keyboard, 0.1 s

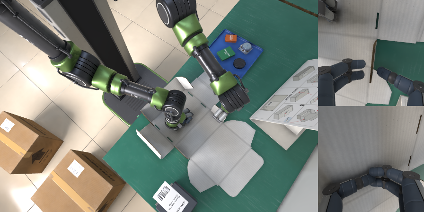R 38 845 213, 42 89 17, 65 -42 63, 0, tips 0 -1 126, 12 5 127, -12 3 130. L 191 797 224, -16 97 -16, 70 23 68, 21, tips 0 20 129, 12 -18 131, -12 -19 131. Base. Camera 846, -10 94 32, 99 11 0

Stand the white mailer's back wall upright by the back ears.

L> x3 thumb 0 -2 0 index 0 2 -1 middle 0 2 -1
